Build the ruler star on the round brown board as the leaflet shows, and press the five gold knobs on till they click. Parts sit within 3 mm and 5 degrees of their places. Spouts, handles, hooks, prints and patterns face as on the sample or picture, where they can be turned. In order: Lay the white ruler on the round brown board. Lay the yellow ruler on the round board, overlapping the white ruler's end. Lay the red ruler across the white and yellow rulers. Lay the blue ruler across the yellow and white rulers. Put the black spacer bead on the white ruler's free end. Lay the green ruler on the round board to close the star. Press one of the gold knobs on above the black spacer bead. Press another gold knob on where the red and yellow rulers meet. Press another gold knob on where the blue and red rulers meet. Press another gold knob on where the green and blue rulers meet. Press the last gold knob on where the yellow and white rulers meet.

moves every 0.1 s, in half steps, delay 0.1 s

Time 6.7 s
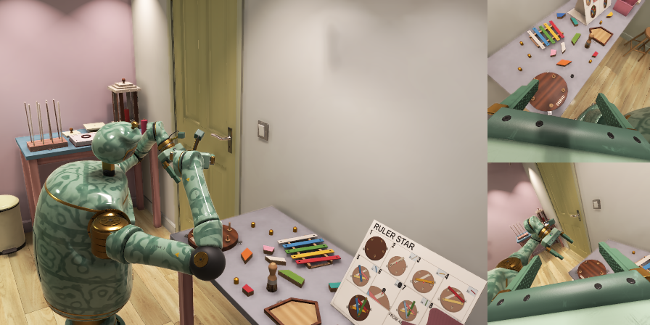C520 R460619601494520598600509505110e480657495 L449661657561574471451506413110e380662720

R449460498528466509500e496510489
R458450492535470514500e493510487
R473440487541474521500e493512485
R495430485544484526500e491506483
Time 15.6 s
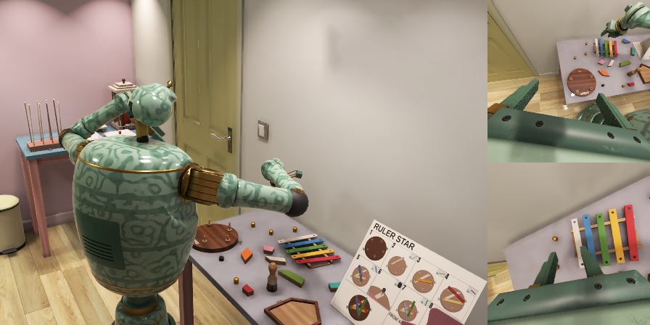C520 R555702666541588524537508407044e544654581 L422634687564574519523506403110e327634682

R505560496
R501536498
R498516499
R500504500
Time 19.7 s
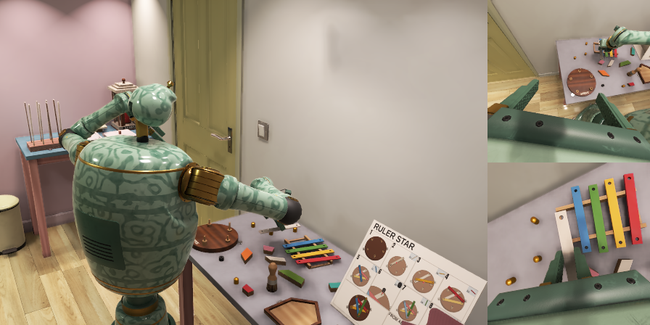C520 R543718660542589516535500406021e540661583 L422634687564574519522506403110e327634682

R390478515497504501500
R386490526497504501500
R388494530500506500500
R390496531
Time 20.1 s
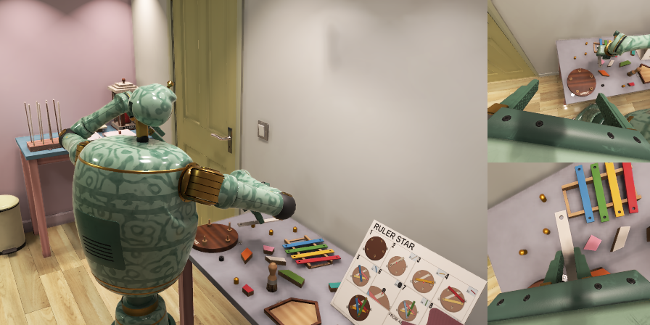C520 R520713662542590514533499406021e535662593 L422634687564574519523506403110e327634682

R390496531500504500500
R390496531499504502500
R390496531501506503500
R390498531502504501500
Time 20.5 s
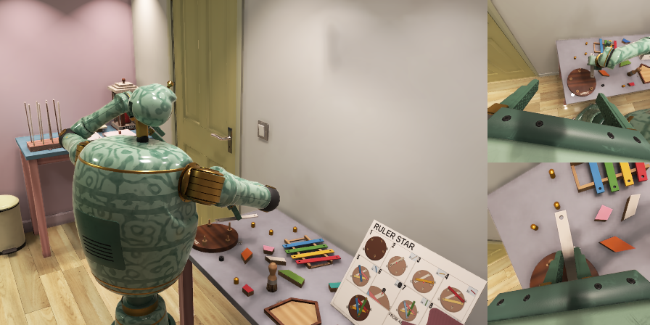C520 R497712669542590512529499404021e522662608 L422634687564574519523506403110e327634682

R392500530500504500500
R407514525500504500500
R429528520
R461534509
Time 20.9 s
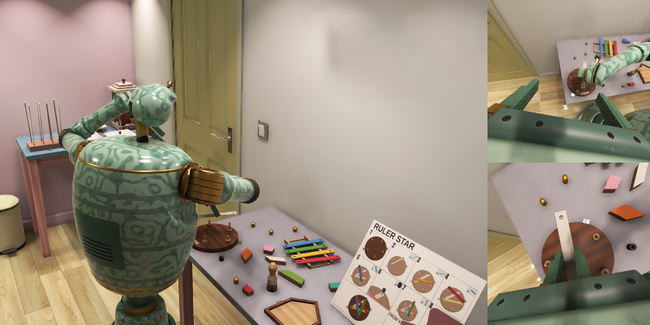C520 R475713676543590511526499403021e504661620 L421634687564574519523506403110e327634682

R486528503502500501500
R500516500
R501506498
hold
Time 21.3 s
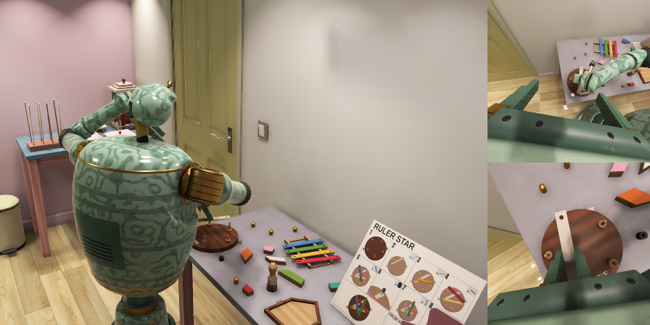C520 R470719677543590511525500403021e499664621 L422634687564574519522506403110e327634682

hold
hold
R506506501
R511512502
R514518504
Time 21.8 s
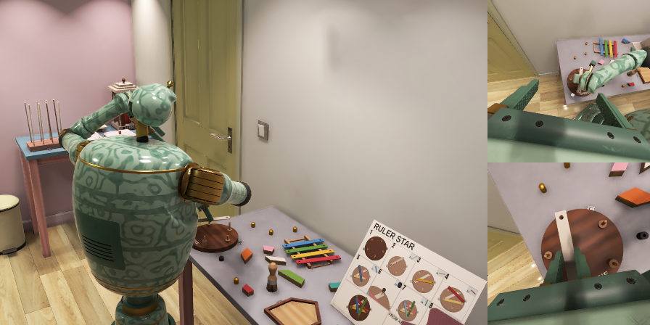C520 R471720677543590511525500403021e499664621 L421634687564574519523506403110e327634682

R514520504
R509524501
R504524500
R502524501
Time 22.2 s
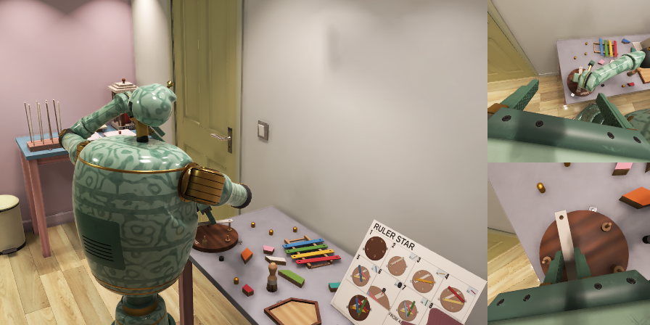C520 R473724678543590511525500403021e499666620 L421634687564574519523506403110e327634682

R500526500
R498526499
R498524499
R500522500
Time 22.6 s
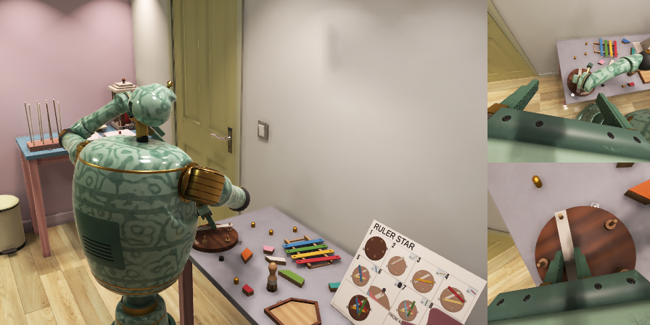C520 R473730678543590511525500403021e498669619 L421634687564574519523506403110e327634682

R501518498
R499510497
R500504500
R500500500
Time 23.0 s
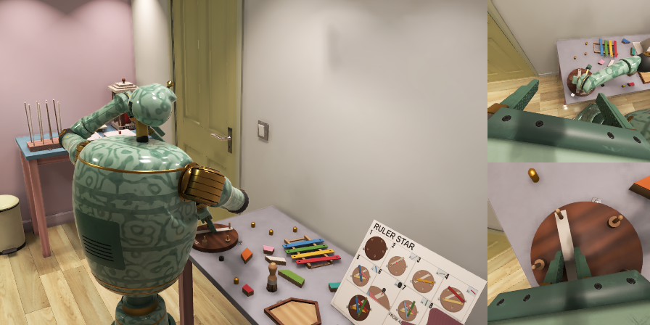C520 R473734678543590511525500403021e497670618 L421634687564574519523506403110e327634682

hold
hold
hold
R500498500500500500511
hold
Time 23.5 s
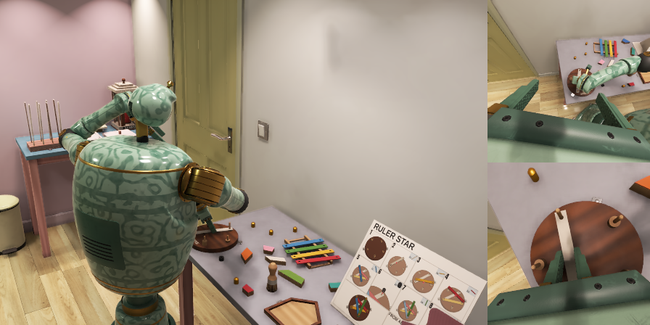C520 R473734678543590511525500403021e496670618 L421634687564574519523506403110e327634682

hold
hold
R500492500
R500478500
R504456498
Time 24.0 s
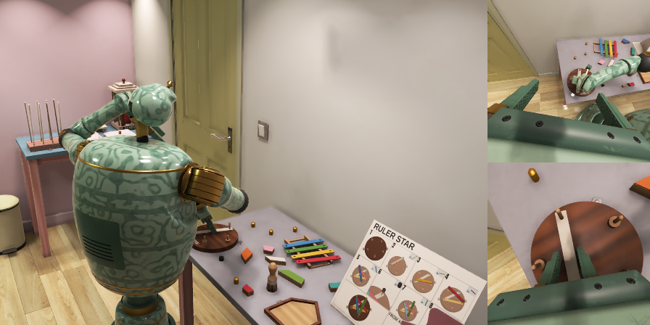C520 R473733678543590511526500403032e497670618 L421634687564574519523506403110e327634682

R509430494
R526420488500500500512
R551426478499500502500
R576446467498500503500
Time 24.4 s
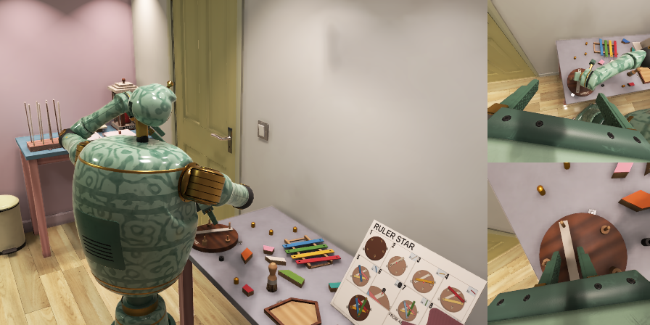C520 R476721677542590512526500403038e502665619 L421634687564574519522506403110e327634682

R592470460498500503500e584492451
R601490458498500503500
R602498457498500503500
R602500457498500503500
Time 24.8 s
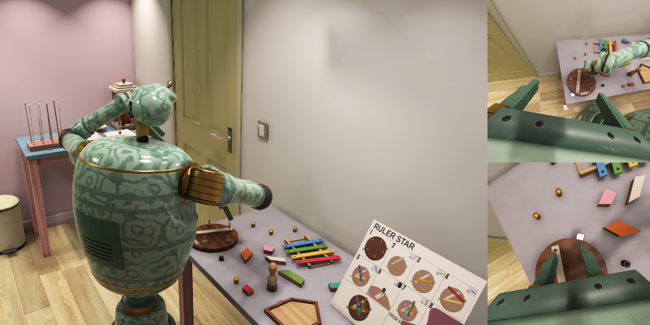C520 R493713670540591511526501403044e520663610 L422634687564574519522506403110e327634682

R602500457498500503500
R600498456497498505500
R600498456
R599498457498500503500
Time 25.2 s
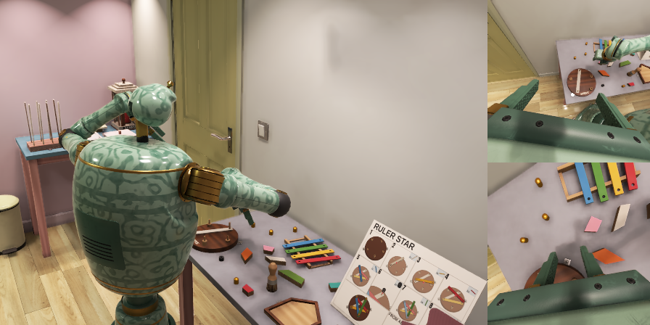C520 R514713661537593510527500404044e534662594 L421634687564574519522506403110e327634682

R599500457500500504500
R599500457500498504500
R601498458498498503500
R601498458498500503500
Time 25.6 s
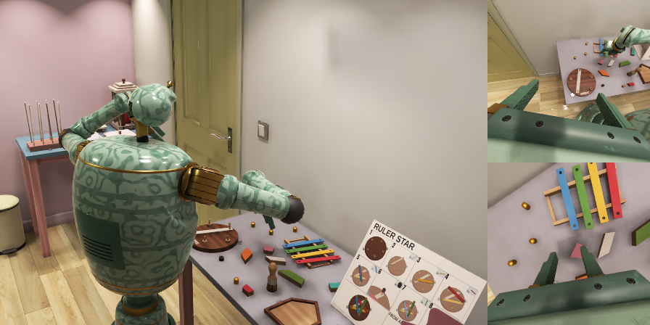C520 R535713652533594510528500404044e542659578 L421634687564574519522506403110e327634682

R599498457498500503500
R599500457500500504500
R599502457500498504500
R590512461
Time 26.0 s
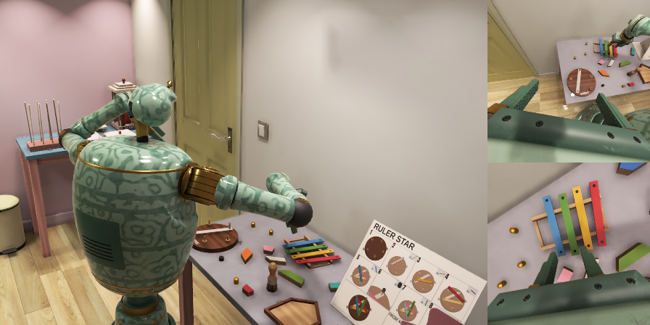C520 R556713643530595509528500404044e547656566 L421634687564574519522506403110e327634682

R571524468499500502500
R545530481499500502500
R521530492
R506520499
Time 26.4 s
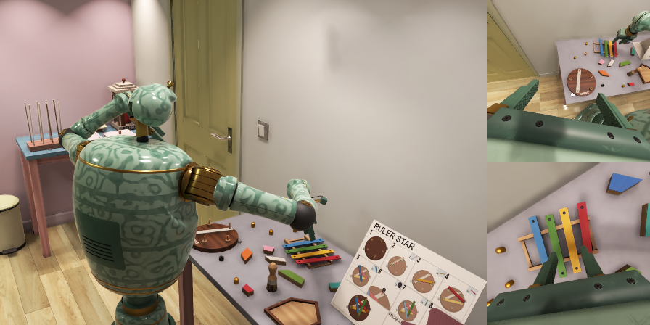C520 R571717636528596508529500404044e548655560 L422634687564574519523506403110e327634682

R498510499
hold
hold
hold
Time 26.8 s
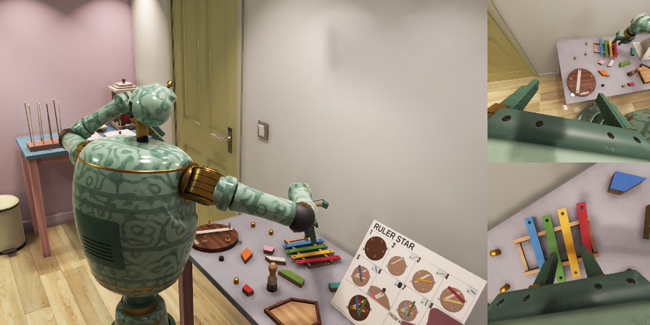C520 R572720636528596508529500404044e547656560 L422634687564574519523506403110e327634682

hold
R506512501500500500489
R512526503
R517544506
R522552506
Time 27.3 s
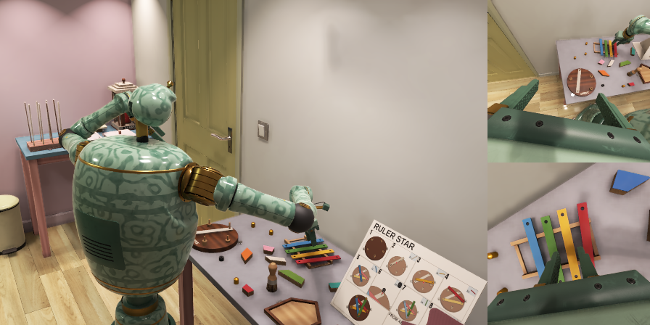C520 R574724636528596508529500404033e547657561 L421634687564574519523506403110e327634682

R517554503
R511546502
R506532501
R503520499
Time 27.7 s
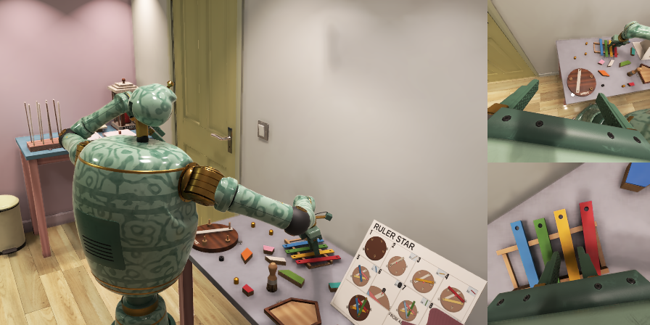C520 R577735637528596508529500404033e544662565 L422634687564574519523506403110e327634682

R498510499
hold
R500498500
R500498500500500500467
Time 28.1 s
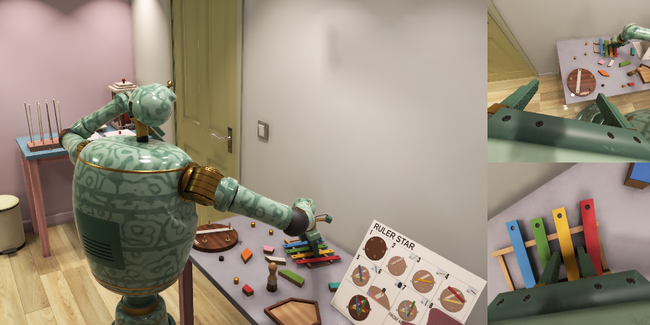C520 R577737637528596508529500404033e544663566 L422634687564574519523506403110e327634682

hold
hold
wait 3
R501484498
R500464500
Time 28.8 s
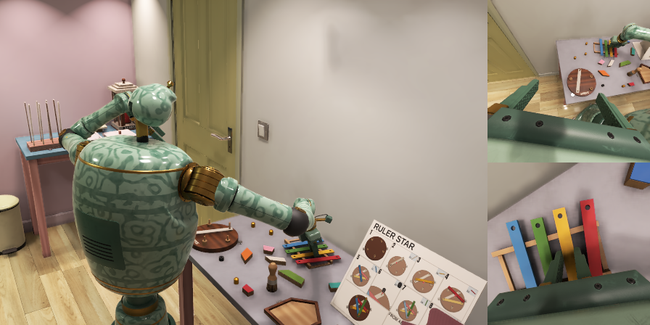C520 R577736637528596508529500404021e544663566 L422634687564574519523506403110e327634682

R496434500
R487416502500502500500
R464412509500508500500
R434424516500512500500
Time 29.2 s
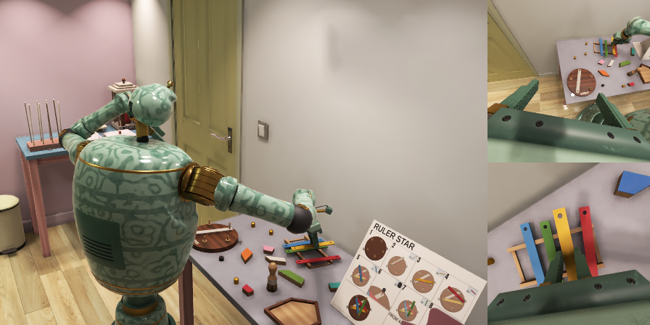C520 R576725638528595509529500404021e546659563 L422634687564574519522506403110e327634682

R409452522499516502500
R395478525499518502500
R389496528499520502500
R388498530499520502500
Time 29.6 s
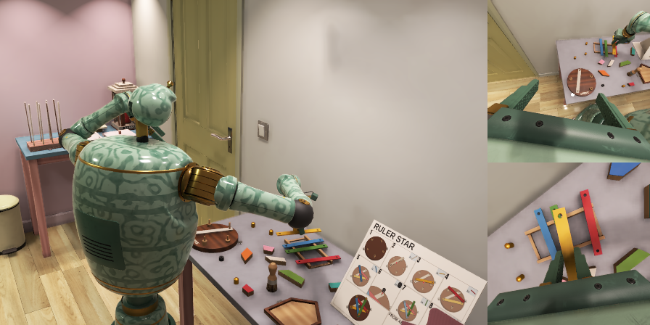C520 R560714642529596506518500402021e547656567 L421634687564574519523506403110e327634682

R386500529499520502500
R387500527500520500500
R387500527500520500500
R389498528499520502500
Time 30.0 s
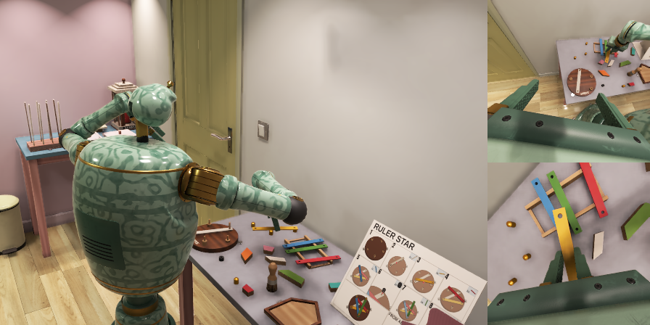C520 R536714648530596501504500400021e543659579 L422634687564574519523506403110e327634682

R389498528499520502500
R392500527500520500500
R390500526500520500500
R390498526499520502500
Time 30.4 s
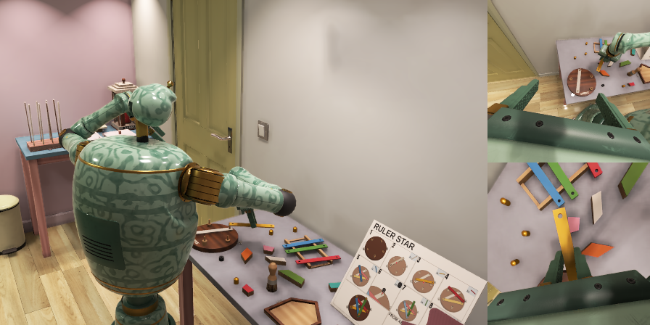C520 R513714654529596497489500401021e535659594 L422634687564574519523506403110e327634682

R389498528499520502500
R390500526500518500500
R390502526502518501500e425498564
R393506526502518501500e421504557
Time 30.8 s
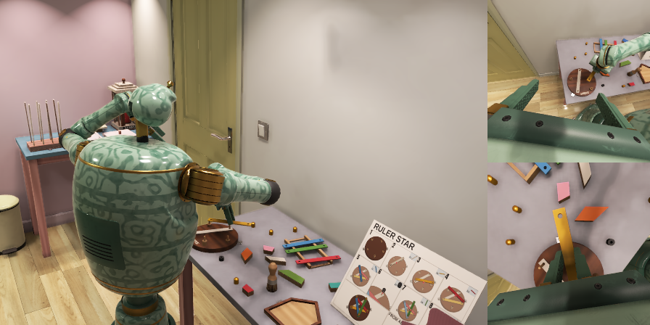C520 R490714660529595492476500403021e522656611 L421634687564574519523506403110e327634682

R409520522501516503500
R431534516502512501500
R461536509502508501500
R487530502
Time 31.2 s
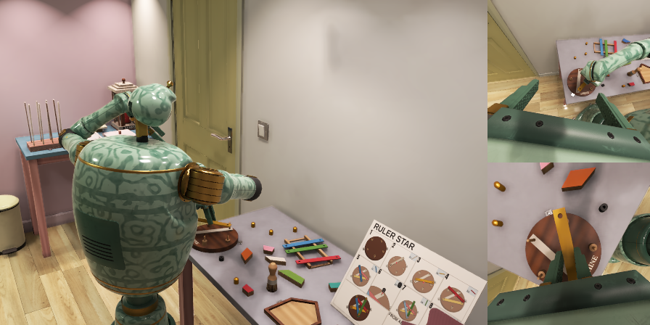C520 R471718665528596489464500407021e507659620 L421634687564574519523506403110e327634682

R500516500
hold
R501500498
hold
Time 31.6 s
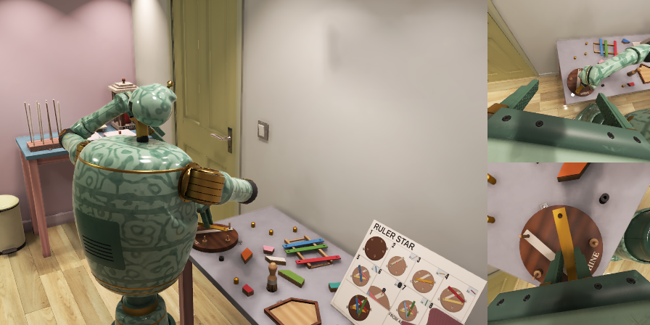C520 R469722666527596490463500407021e505661620 L422634687564574519523506403110e327634682

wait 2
R506504499
R511512497498498499500
R515516495
R513518494
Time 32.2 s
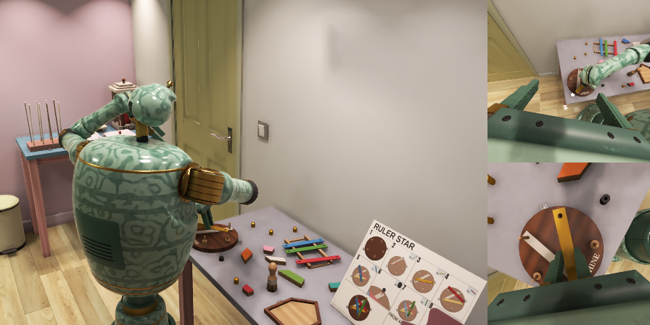C520 R470723665527596489464500407021e505662619 L421634687564574519523506403110e327634682

R510520495
R507522497
R503524499
R500524500
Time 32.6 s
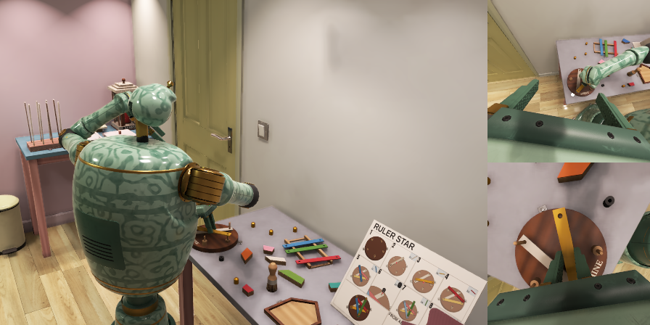C520 R473728664528595489464499407021e506665618 L421634687564574519523506403110e327634682

R498522499
R500516500
R500508500
hold
